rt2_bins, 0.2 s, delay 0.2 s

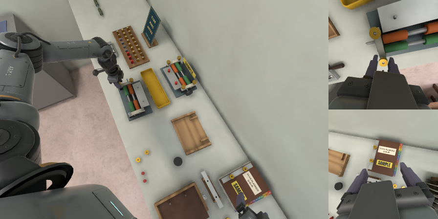R 330 -300 202, 57 0 -82, 0 -100 0, 94. L 388 562 78, 0 0 -100, -77 -64 0, 32. Base. Head 42 69. Camera 202 37 902, 27 24 -93, 66 -75 0

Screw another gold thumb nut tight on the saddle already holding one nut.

0 128 128 128 128 128 128 0 128 128 128 128 128 212 169 128 128 128 128 128
